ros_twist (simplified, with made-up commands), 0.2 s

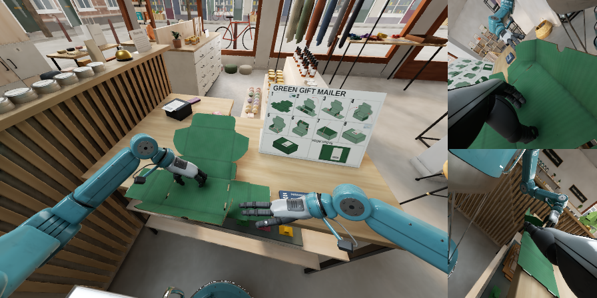R 356 -113 829, 1 21 -98, 7 97 21, 30, tips 55 104 75, 27 144 97, 4 153 102. L 451 176 838, 9 0 -100, -9 100 -1, 52, tips 15 -13 124, 21 -81 125, 4 -80 125. Base. Head 8 45. Camera 161 10 1327, 70 10 -70, 14 -99 0

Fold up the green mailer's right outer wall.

right_twist: {linear: {x: 0.000, y: 0.000, z: 0.000}, angular: {x: 0.00, y: 0.00, z: 0.00}}
right_gripper: {position: 0.029}
right_thumb: {thumb_x: 0.000, thumb_y: 0.000, thumb_z: 0.000}
right_index: {index_x: 0.000, index_y: 0.000, index_z: 0.000}
right_middle: {middle_x: 0.000, middle_y: 0.000, middle_z: 0.000}
left_twist: {linear: {x: 0.000, y: 0.000, z: 0.000}, angular: {x: 0.00, y: 0.00, z: 0.00}}
left_gripper: {position: 0.053}
left_thumb: {thumb_x: 0.000, thumb_y: 0.000, thumb_z: 0.000}
left_index: {index_x: 0.000, index_y: 0.000, index_z: 0.000}
left_middle: {middle_x: 0.000, middle_y: 0.000, middle_z: 0.000}
cmd_vel: {linear: {x: 0.000, y: 0.000}, angular: {z: 0.00}}
head: {pan: 0.00, tilt: 0.00}
